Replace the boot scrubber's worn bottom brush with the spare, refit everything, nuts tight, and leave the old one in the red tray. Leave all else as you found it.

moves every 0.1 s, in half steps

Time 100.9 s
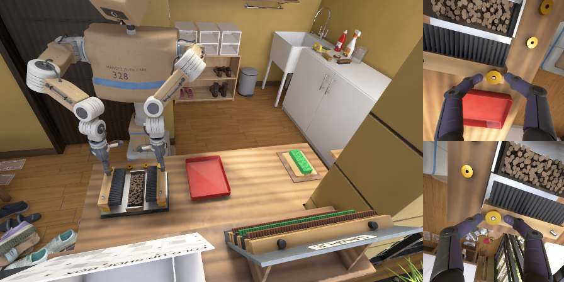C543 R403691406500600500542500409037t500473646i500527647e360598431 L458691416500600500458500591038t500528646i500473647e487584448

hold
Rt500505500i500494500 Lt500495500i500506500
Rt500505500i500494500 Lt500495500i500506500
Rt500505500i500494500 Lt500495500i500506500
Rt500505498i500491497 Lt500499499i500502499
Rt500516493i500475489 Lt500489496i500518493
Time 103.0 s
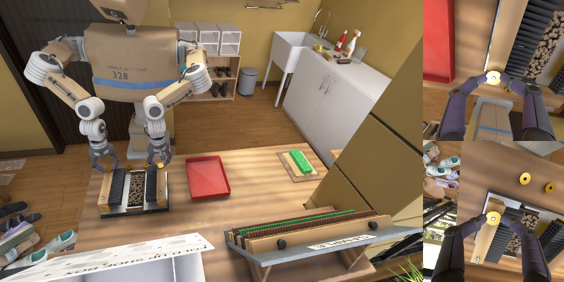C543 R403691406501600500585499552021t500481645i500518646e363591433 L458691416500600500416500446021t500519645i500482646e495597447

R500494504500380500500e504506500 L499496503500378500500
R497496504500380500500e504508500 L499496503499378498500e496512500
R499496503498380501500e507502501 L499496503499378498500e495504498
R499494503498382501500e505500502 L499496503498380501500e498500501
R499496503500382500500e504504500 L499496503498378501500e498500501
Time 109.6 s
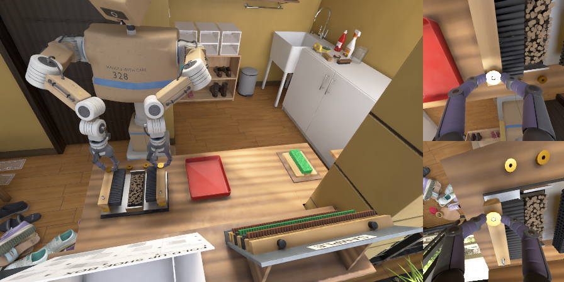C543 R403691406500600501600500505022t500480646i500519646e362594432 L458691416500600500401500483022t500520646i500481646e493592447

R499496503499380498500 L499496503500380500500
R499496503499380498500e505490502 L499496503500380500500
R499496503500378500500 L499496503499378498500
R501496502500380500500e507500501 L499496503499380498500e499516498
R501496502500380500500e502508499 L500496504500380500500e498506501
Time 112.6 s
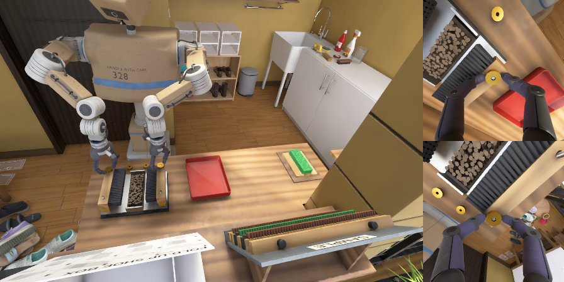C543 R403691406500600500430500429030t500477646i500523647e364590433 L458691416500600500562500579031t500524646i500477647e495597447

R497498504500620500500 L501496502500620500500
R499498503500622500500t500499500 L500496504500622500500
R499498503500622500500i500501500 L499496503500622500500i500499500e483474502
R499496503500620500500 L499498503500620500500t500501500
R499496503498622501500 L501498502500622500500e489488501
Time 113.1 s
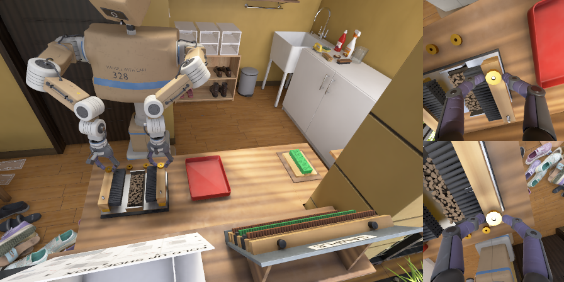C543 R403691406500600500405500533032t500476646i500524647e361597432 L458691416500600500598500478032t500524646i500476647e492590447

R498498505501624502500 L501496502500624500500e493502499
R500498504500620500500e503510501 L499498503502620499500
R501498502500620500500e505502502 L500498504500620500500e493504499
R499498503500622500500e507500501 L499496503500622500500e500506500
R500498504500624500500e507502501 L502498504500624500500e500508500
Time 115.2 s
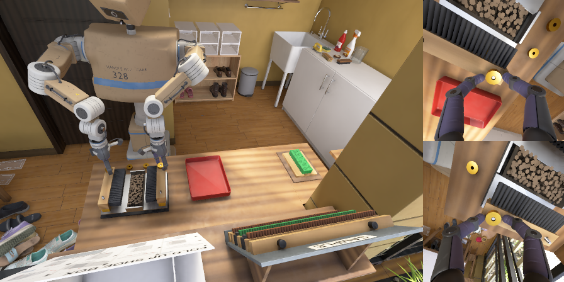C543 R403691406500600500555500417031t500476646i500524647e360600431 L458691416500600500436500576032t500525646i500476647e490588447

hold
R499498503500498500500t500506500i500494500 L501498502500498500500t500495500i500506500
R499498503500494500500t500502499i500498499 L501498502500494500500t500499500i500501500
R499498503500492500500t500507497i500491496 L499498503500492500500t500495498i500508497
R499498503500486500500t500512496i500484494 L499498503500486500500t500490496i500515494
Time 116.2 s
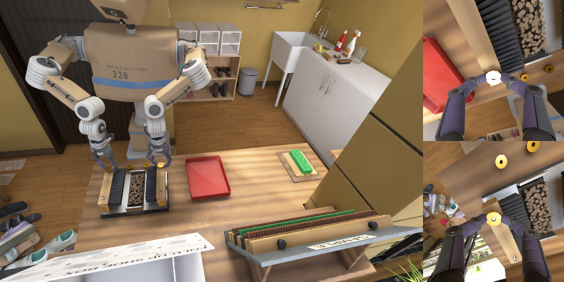C543 R403691406500600500599500483022t500481646i500519646e362595432 L458691416499600500400499506022t500520646i500481646e493592447

R501496502500378500500 L499496503500378500500
R499496503499380498500 L499496503499380498500
R500496504499380498500e506488504 L499496503500380500500
R500496504500378500500e505500502 L499496503500378500500e501518497
R502496504498378501500e505504502 L499496503500378500500e495506498
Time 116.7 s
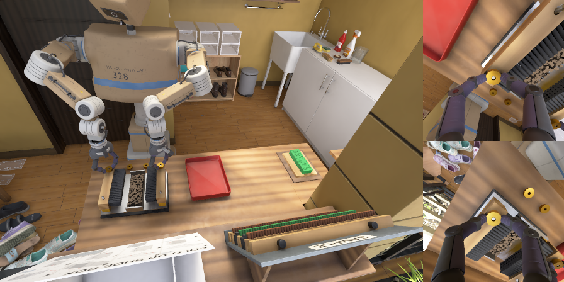C543 R403691406500600500559500581022t500481646i500519646e363591433 L458691416500600500450500413022t500520645i500481646e496598447

R502496504500378500500e504504500 L499496503499378498500e492500497
R500496504500380500500e504504500 L500496504499380498500e495502498
R500496504500380500500e504504500 L501496502500380500500e497502499
R500496504500378500500e504502500 L501496502498378501500e500500500
R500496504500380500500e503502501 L502496504498380501500e498498501
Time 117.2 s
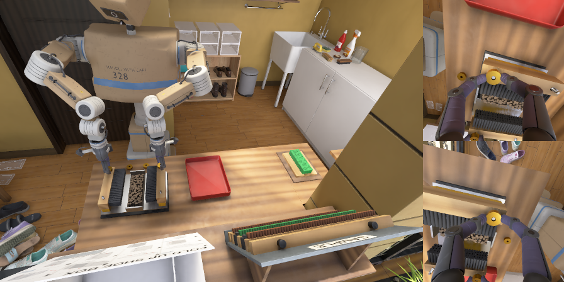C543 R403691406500600500455500589022t500481646i500519646e363591433 L458691416500600500555500417022t500520645i500481646e496598447

R500496504500380500500e504502500 L502496504500380500500e498502501
R500496504500378500500e504504500 L502496504500378500500e496502500
R499496503500380500500e503504501 L501496502500380500500e490500498
R499496503500376500500e502504499 L500496504500376500500e496502500
R499496503500378500500e502502499 L500496504500378500500e497502499
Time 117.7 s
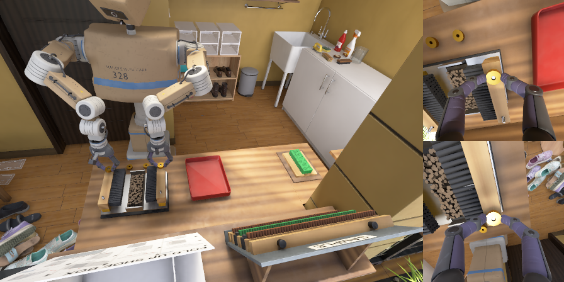C543 R403691406500600500400500498022t500481646i500519646e364591433 L458691416500600500599500513022t500520645i500481646e496598447

R499496503500378500500e503500501 L502496504500376500500e496504500
R499496503499378498500e503500501 L502496504500378500500e496502502
R499496503499378498500 L500496504500378500500e496500497
R499496503500380500500 L500496504500380500500
R499496503500386500500 L500496504500386500500e499514498
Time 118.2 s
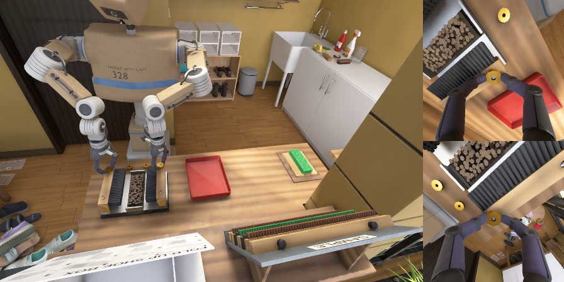C543 R403691406500600500456500410022t500481646i500519646e365588434 L458691416500600500533500594022t500520645i500481646e496599447

R499496503500430500500 L500496504500430500500
R499496503500472500500 L500496504500472500500
R499496503
hold
Rt500510497i500485495 Lt500491497i500514495
R499496503500502500500t500503499i500495499 L500496504500502500500t500497499i500505499
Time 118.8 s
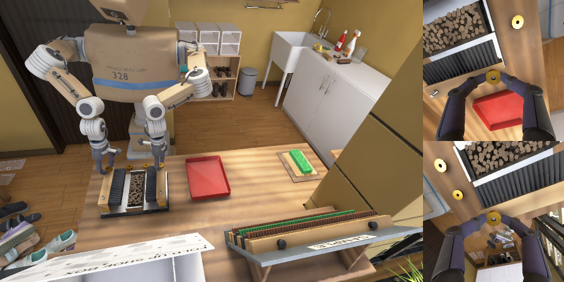C543 R403691406500600500477500403022t500480646i500520647e366586434 L458691416500600500512500599023t500520645i500481646e497600447

R499496503500506500500t500499500i500501500 L500496504500506500500t500501500i500499500
R499496503500510500500t500497500i500503500 L499496503500510500500t500503500i500497500
R499498503500520500500t500497500i500504500 L499498503499522498500t500503500
R499498503500560500500 L499498503499560498500
R499498503500600500500t500498500 L499498503500598500500i500499500
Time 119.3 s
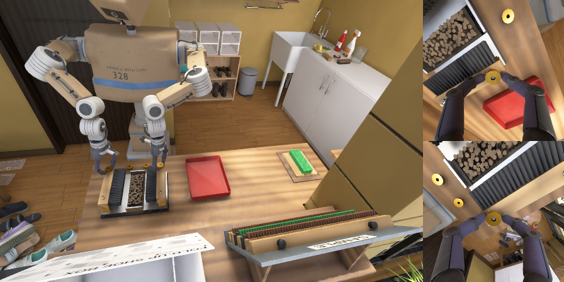C543 R403691406500600500447500415031t500476646i500524647e365588434 L458691416500600500542500591030t500523646i500477647e496599447

R499496503498618501500 L499496503501618502500i500499500
R497498504498622501500 L501496502500624500500e485470501
R500498504500620500500 L499498503500620500500
R499498503500622500500 L499496503500622500500t500501500
R499498503500624500500 L501498502500624500500
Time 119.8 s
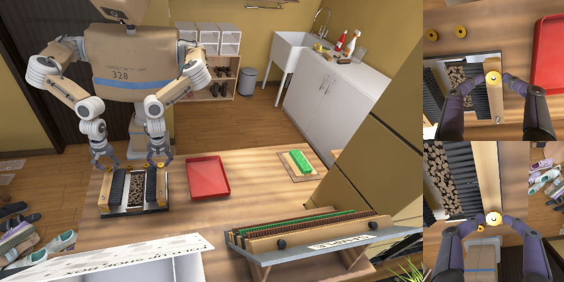C543 R403691406500600500401500510032t500475646i500524647e362594432 L458691416500600500600500501031t500524646i500476647e494592447

R499498503500622500500 L501498502500622500500
R499498503500622500500 L500496504500620500500i500499500
R497498504500620500500e502514499 L499496503500620500500e492494502
R500496504500622500500e505502502 L499498503500622500500e497510499
R500496504500620500500e507500501 L499498503500620500500e496506500
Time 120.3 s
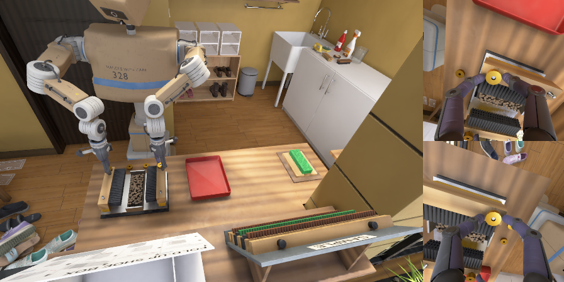C543 R403691406500600500466500594032t500475646i500524647e360599431 L458691416500600500545500411032t500524646i500476647e492589447

R499496503500620500500 L502496504500622500500e496500500
R499498503500624500500e507504501 L502496504499624498500e496504500
R499498503501622502500e510496502 L499496503499620498500e496506497
R499496503500620500500e510498502 L499498503500620500500e494502501
R500498504500622500500e504504500 L499498503500622500500e497504499
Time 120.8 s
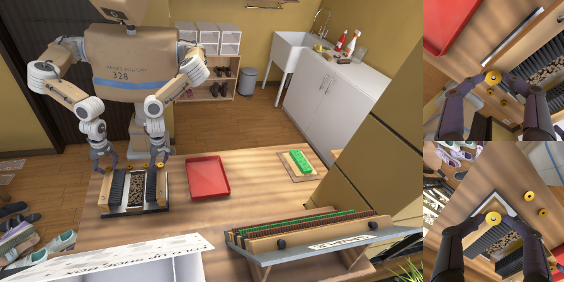C543 R403691406500600500570500572032t500475646i500524647e360599431 L458691416500600500439500421032t500524646i500476647e491589447

R499498503500624500500e504504500 L501496502500624500500e499508498
R499498503500622500500e505502502 L501498502500624500500e497504499
R500498504500620500500e504500500 L500498504500620500500e497502499
R500496504500620500500e504502500 L500496504500620500500e493502499
R499496503500624500500e503504501 L501498502500624500500e495504498
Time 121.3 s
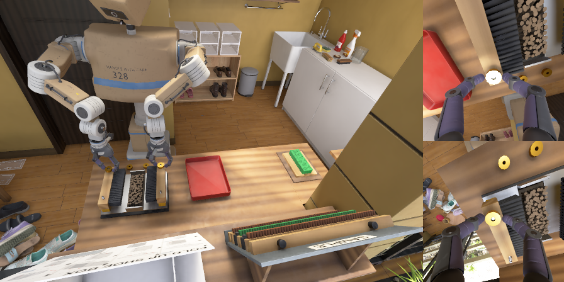C543 R403691406500600500595500468032t500475646i500524647e360599431 L458691416500600500402500521032t500524646i500476647e492589447

R499498503500622500500e505502502 L501498502500624500500
R497498504500614500500 L499498503500614500500
R497496504500572500500 L499496503500570500500
L499496503500524500500
hold
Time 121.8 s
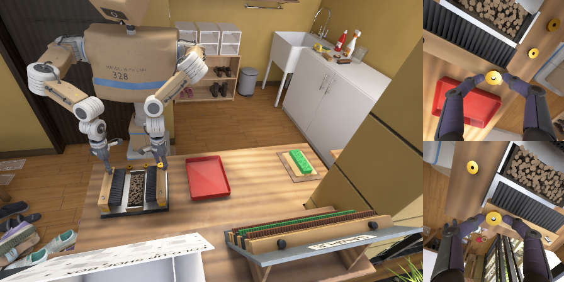C543 R403691406500600500555500417032t500475646i500524647e360600431 L458691416500600500436500577032t500524646i500476647e490586448

L501498502500500500500
hold
hold
Rt500506500i500494500 L500496504500498500500t500496500i500505500
R500498504500498500500
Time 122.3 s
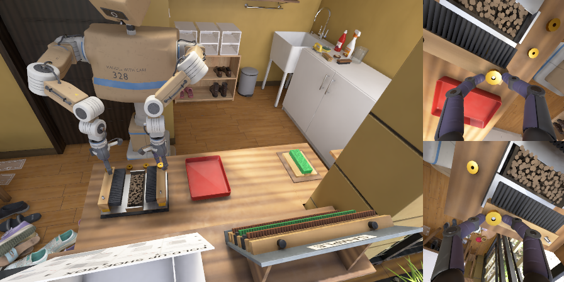C543 R403691406500600500556500417027t500478646i500522647e360600431 L458691416500600500435500576028t500522646i500478647e490586448

R500498504500496500500t500506500i500494500 L499498503500494500500t500496501i500505500
R501498502500492500500t500502499i500497499 L501498502500492500500t500501500i500501499
R501498502500484500500t500506497i500490496 L501498502500486500500t500496498i500508497
R499498503500472500500t500511495i500483493e507492501 L501498502500472500500t500490496i500515495
R499496503499436498500t500515494i500480492 L499496503500436500500t500487495i500519493
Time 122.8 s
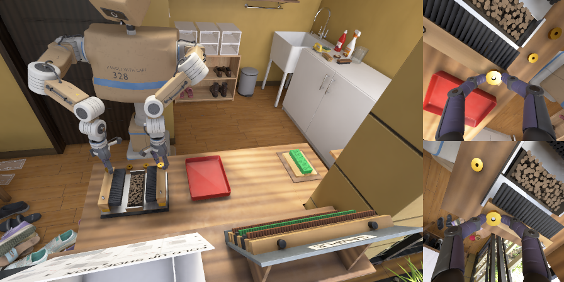C543 R403691406500600500569500428023t500480646i500519646e360600431 L458691416500600500423500564023t500521645i500481646e490587447

R500496504499400498500t500514495 L499496503498400501500
R499496503500382500500 L499496503498382501500t500487496
R499496503500380500500e519472506 L499496503500380500500
R499496503500380500500 L499496503500380500500
R499496503500378500500 L499496503499378498500
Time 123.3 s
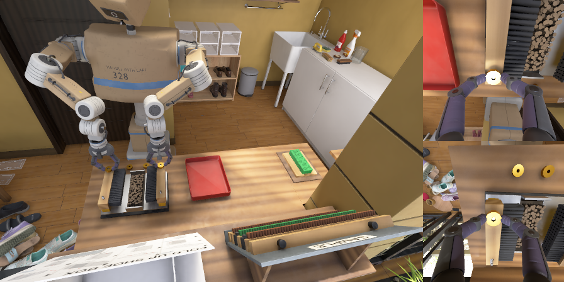C543 R403691406500600500596500527022t500480646i500519646e362593432 L458691416500600500407500463023t500520646i500481646e494594447

R499496503500380500500 L499496503499380498500
R499496503499380498500e505496502 L501496502500378500500
R500496504499380498500e499508498 L502496504500378500500e504514498
R500496504500380500500 L500498504500380500500e497502499
R499496503500380500500e507504501 L499496503499380498500
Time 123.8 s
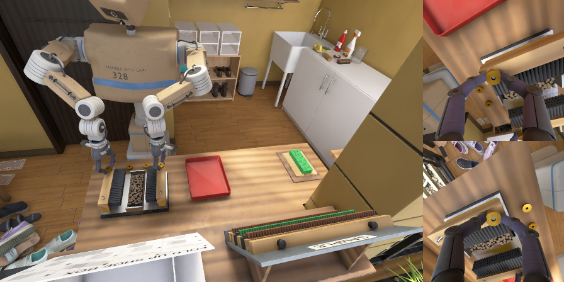C543 R403691406500600500519500598022t500480646i500519646e364590433 L458691416500600500493500400023t500520646i500481646e496598447

R500496504498378501500e502506499 L502496504500378500500e497502499
R499496503500380500500e502506499 L502498504500380500500e496498500
R499496503500378500500e503504501 L500496504500380500500e494502501
R500496504500380500500e503502501 L500496504500380500500e495500498
R500496504500378500500e503500501 L502496504500378500500e496502500
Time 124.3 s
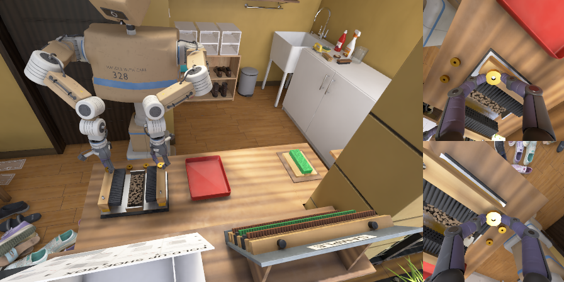C543 R403691406500600500414500551022t500480646i500519646e364591433 L458691416500600500591500459023t500520646i500481646e496598447

R499496503500378500500e504502500 L500496504499378498500e496502500
R499496503500380500500e504506500 L500496504499380498500e493500499
R499496503500380500500e502504499 L500496504500380500500e496500500
R499496503499380498500e502506499 L500496504498380501500e500502500
R499496503499380498500 L500496504498380501500e500502500
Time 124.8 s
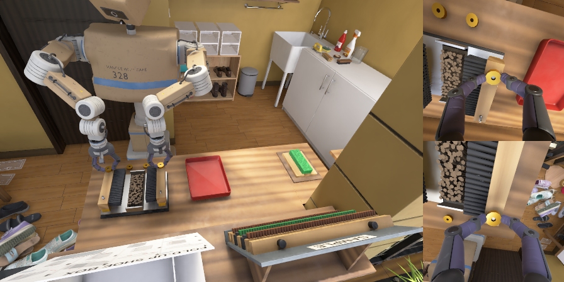C543 R403691406500600500410500456022t500480646i500519646e363591433 L458691416500600500584500554023t500520646i500481646e496598447

R499496503500380500500 L499498503500380500500e495504498
R499496503500378500500 L499496503500378500500e493502499
R499494503500386500500 L500496504500386500500
R499496503500430500500 L500498504500430500500
R499496503500474500500 L500496504500474500500
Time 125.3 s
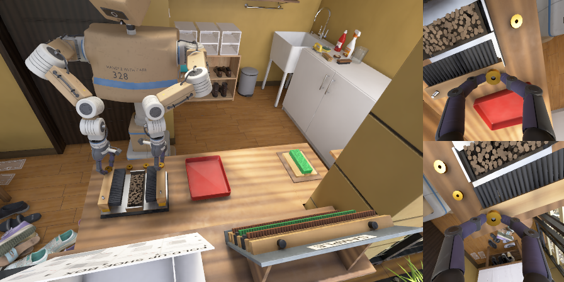C543 R403691406500600500477500403022t500480646i500519646e367586435 L458691416500600500513500599023t500520646i500480646e496600447

hold
hold
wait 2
R499496503500502500500t500507498i500490497 L499498503500502500500t500494498i500509497
R499496503500506500500t500499500i500499500 L499498503500504500500t500501500i500501500
R499496503500510500500t500498500i500502500 L499496503500510500500t500502500i500498500
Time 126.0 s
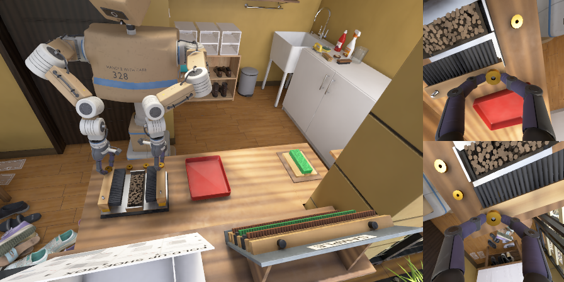C543 R403690406500600500475500403024t500479646i500520647e367586435 L458691416500600500513500599024t500520646i500480646e496600446

R499496503500522500500t500496500i500503500 L499496503500522500500t500503500i500497500
R499498503500560500500 L499498503500560500500
R500498504500598500500t500499500i500502500 L500498504500598500500e489480501
R499498503498616501500t500499500 L501498502500616500500t500501500i500499500
R497498504498620501500 L501496502500620500500t500501500i500499500
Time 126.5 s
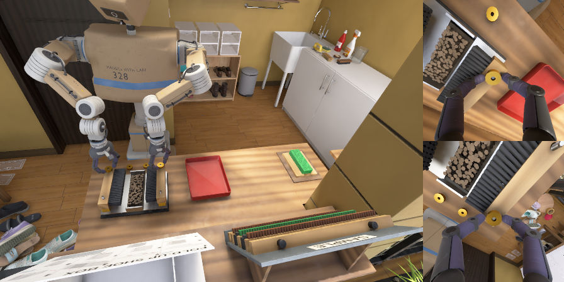C543 R403690406500600500423500436031t500476646i500524647e364589433 L458691416500600500570500572030t500524646i500477646e495596447

R499498503500624500500 L501496502500624500500e489474501
R500498504500622500500 L499496503500622500500
R499498503500622500500 L499496503500622500500
R499498503500622500500 L500498504500622500500
R499496503500622500500i500501500 L502498504502622499500e489492501
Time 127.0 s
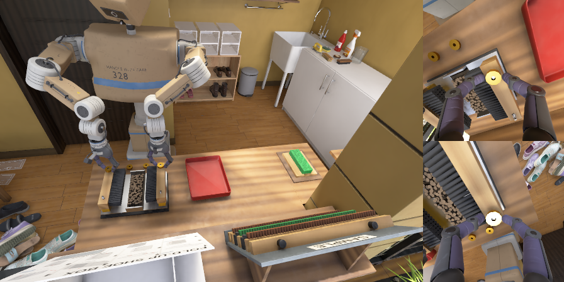C543 R403690406500600500410500543032t500475646i500524647e361597432 L458691416500600500595500468032t500524646i500476646e492589447

R499498503500622500500e502516499 L501498502502622499500e496502500
R499498503500620500500 L499496503500620500500e497504499
R499496503500620500500e507506501 L499496503500620500500e498504501
R500498504501620502500e507500501 L499498503500620500500e496506497
R500498504501622502500e510498502 L499498503500624500500e497500499
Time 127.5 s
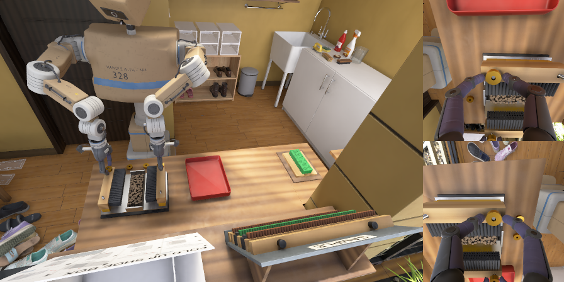C543 R403691406500600500499500600032t500475646i500524647e360599431 L458691416500600500513500401032t500524646i500476646e492589447

R500496504500622500500e507500501 L501498502500624500500e494498501
R499496503500622500500e503502501 L501496502500620500500e497502499
R499498503500624500500e504502500 L501496502500622500500e499508498
R499498503500622500500e505502502 L500498504500622500500e497506499
R499498503500622500500e504504500 L500498504500624500500e496502500
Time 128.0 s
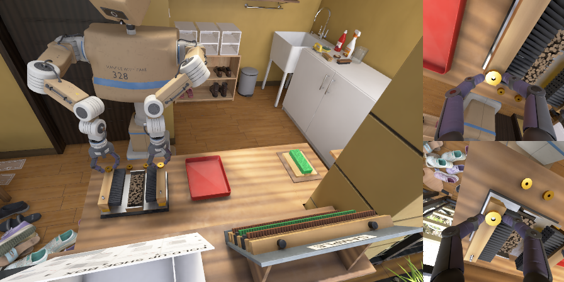C543 R403691406500600500594500534032t500475646i500524647e360599431 L458691416500600500411500455032t500524646i500476646e492589447

R499496503500622500500e504504500 L499498503500622500500e496502500
R499496503500622500500e505500502 L501496502500622500500e497504499
R499496503500624500500e505500502 L501496502500624500500e497504499
R500498504500624500500e504504500 L501498502500624500500e497504499
R500498504500612500500e504504500 L499498503500612500500
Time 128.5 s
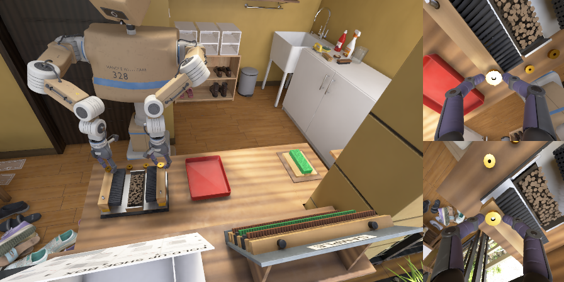C543 R403690406500600500579500439032t500475646i500524647e360599431 L458691416500600500415500552032t500524646i500476646e492589447

R497498504500574500500 L499498503500574500500
R497498504500528500500
hold
hold
L502496504500500500500
hold
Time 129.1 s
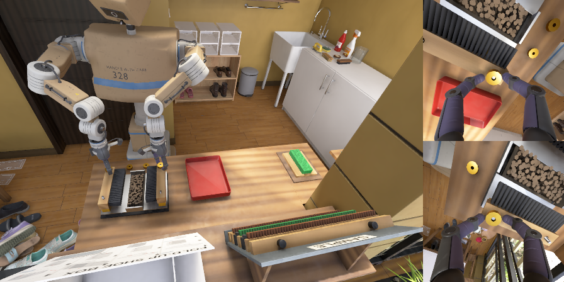C543 R403691406500600500555500417032t500475646i500524647e360599431 L458691416500600500436500577032t500524646i500476646e491588447

Rt500505500i500494500 Lt500495500i500505500
R499496503 L499498503500498500500
R499496503500496500500t500505500i500494500 L499498503500496500500t500495500
R499496503500494500500t500501499i500498499 L499498503500494500500t500499500i500501500
R499498503500488500500t500506498i500491497 L501498502500488500500t500495498i500508497
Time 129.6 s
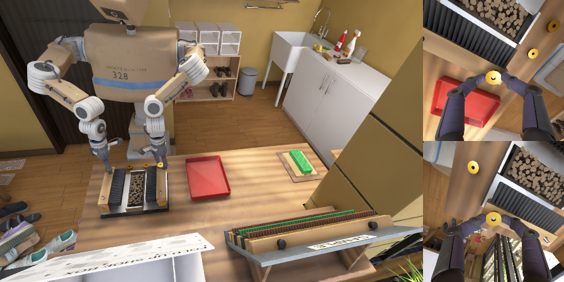C543 R403690406500600500557500418025t500479646i500521647e360599431 L458691416500600500434500575026t500521646i500479647e491588447

R499498503500482500500t500511496i500484494 L501498502500480500500t500490496i500516494
R499496503500456500500t500514495i500480492 L499498503500456500500t500486495i500520493
R499496503500416500500e509482500 L499496503498418501500t500487495i500518493
R499496503499388498500i500480492 L499496503497390499500i500518493
R499496503499380498500 L499496503500380500500
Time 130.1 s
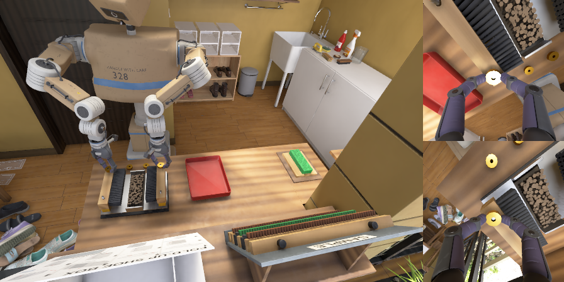C543 R403691406500600500592500461022t500480646i500519646e361596432 L458691416500600500404500529023t500520646i500480646e493591447

R499496503500378500500e519472506 L501496502500378500500
R499496503498378501500 L501496502500378500500
R499496503498378501500e513484504 L502496504499376498500
R499496503500380500500e505498502 L500498504499380498500
R499496503500380500500e503506501 L499498503500380500500e496510497
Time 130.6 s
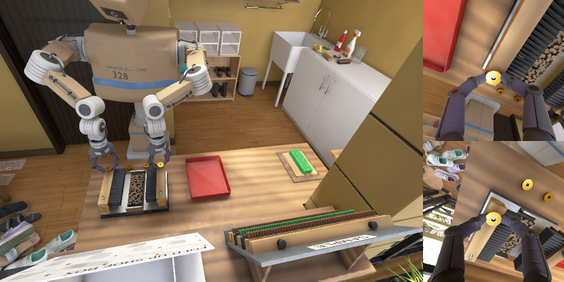C543 R403691406500600500576500565022t500480646i500519646e363590433 L458691416500600500432500427023t500520646i500481646e496598446

R499496503500378500500e502506499 L501496502500378500500e496498500
R499496503500378500500e504502500 L501496502500378500500e496498500
R500496504500380500500e505500502 L500496504500380500500e496502497
R500496504500378500500e504502500 L502496504499378498500e497502499
R499496503500380500500e503504501 L502496504499380498500e493504499
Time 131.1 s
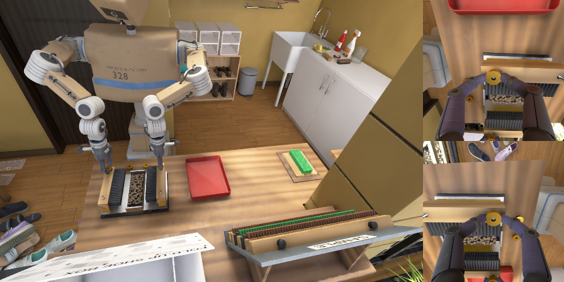C543 R403691406500600500464500593022t500480646i500519646e363591433 L458691416500600500546500411023t500520646i500481646e496598446

R499496503500378500500e502506499 L500496504500378500500e496500500
R500496504500380500500 L500496504498380501500e498498501
R500496504500380500500e505500502 L502496504500380500500e496504497
R499496503500380500500e502504499 L500498504500378500500e496504500
R499496503499380498500e502506499 L499498503500380500500e495500498
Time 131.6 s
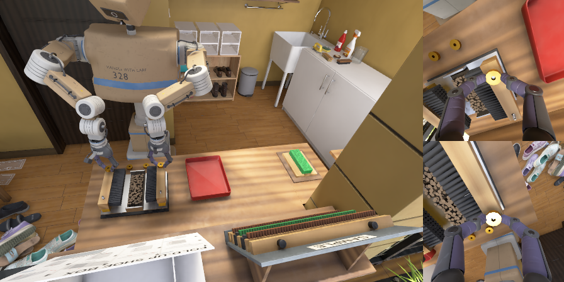C543 R403690406500600500402500521022t500480646i500519646e364590433 L458690416500600500600500491023t500520646i500481646e496598447

R499498503500378500500e502506499 L499498503500378500500e495500498
R499496503500378500500e504504500 L500496504500378500500e496500500
R499498503500380500500 L500496504500380500500e497502499
R499498503500380500500 L499496503500380500500e497508499
R500496504500378500500 L499496503498378501500e502510499
